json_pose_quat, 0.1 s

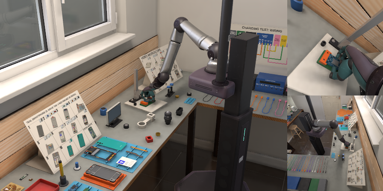R 541 68 31, 2 1 -100, 99 12 2, 19, tips 16 23 106, 17 71 108, 6 44 65, -10 41 58, -22 41 53. Base. Camera -903 1639 1053, 62 -66 -42, -73 -68 -1
{"arm": {"position": [0.541, 0.068, 0.031], "rotation": [0.004, 0.663, 0.749, 0.007], "gripper": 0.019, "thumb": [0.016, 0.023, 0.106], "index": [0.017, 0.071, 0.108], "middle": [0.006, 0.044, 0.065], "ring": [-0.010, 0.041, 0.058], "little": [-0.022, 0.041, 0.053]}, "base": [0.000, 0.000, 0.000]}

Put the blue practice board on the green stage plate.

{"arm": {"position": [0.541, 0.068, 0.036], "rotation": [0.003, 0.662, 0.749, 0.008], "gripper": 0.026, "thumb": [0.016, 0.018, 0.107], "index": [0.017, 0.076, 0.108], "ring": [-0.010, 0.041, 0.059], "little": [-0.021, 0.040, 0.053]}}
